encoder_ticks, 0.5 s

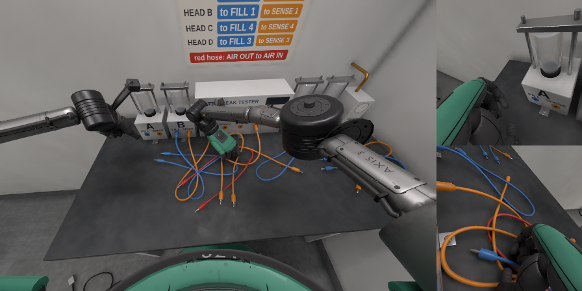R joints 82 -5 -109 49 -92 107 9, 479 -43 849, 13 -12 -98, -64 -77 0, 14, tips 17 26 105, 18 66 107, 6 43 73, -10 40 65, -22 39 59. L joints 86 74 -92 128 42 -84 119, 462 292 978, 21 -16 -96, -58 -82 1, 14, tips 17 -27 107, 17 -67 108, 6 -44 74, -10 -40 66, -21 -39 59. Torso joints 301. Base. Head 0 47. Camera 109 0 1350, 63 0 -78, 0 -100 0
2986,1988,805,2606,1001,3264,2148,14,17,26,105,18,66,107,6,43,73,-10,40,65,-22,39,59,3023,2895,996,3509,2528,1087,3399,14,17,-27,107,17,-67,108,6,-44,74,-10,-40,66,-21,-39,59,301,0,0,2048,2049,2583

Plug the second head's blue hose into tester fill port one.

2994,2019,854,2683,920,3300,2135,17,17,24,107,16,70,108,7,43,73,-10,40,65,-21,39,59,3021,2894,995,3508,2526,1089,3400,14,17,-26,106,17,-67,107,6,-44,74,-10,-40,66,-21,-39,59,302,0,0,2048,2049,2583
